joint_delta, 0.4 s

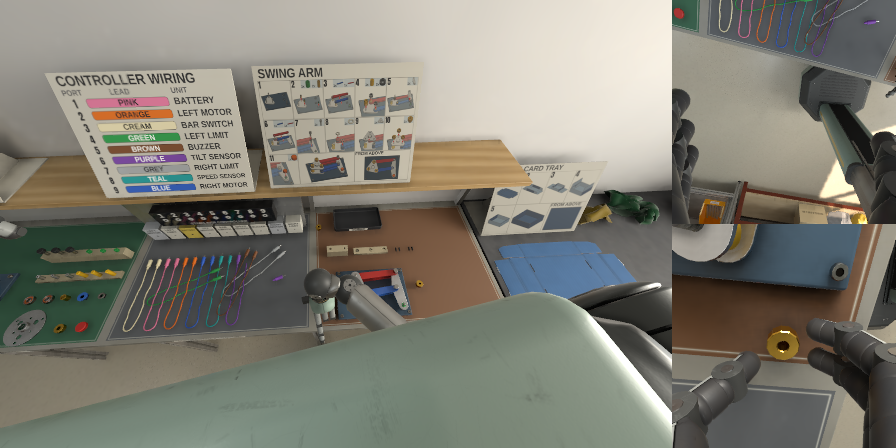R joints -7 4 -32 100 -34 -92 -114, 324 -16 839, 1 0 -100, -100 0 -1, 34, tips 0 -27 145, 23 25 147, 0 25 146, -23 102 130. L joints 9 139 6 117 -77 50 -148, 361 429 1403, 0 0 -100, 0 -100 0, 126, tips 0 76 145, 23 -74 147, 0 -74 147, -23 -74 147. Torso joints 924. Base. Head -13 56. Camera 122 -14 1638, 54 -13 -83, -22 -97 0

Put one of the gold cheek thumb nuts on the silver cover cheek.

R507505494476501520505501t500500500i500500500m500500500r500502499 B500500500 E501500
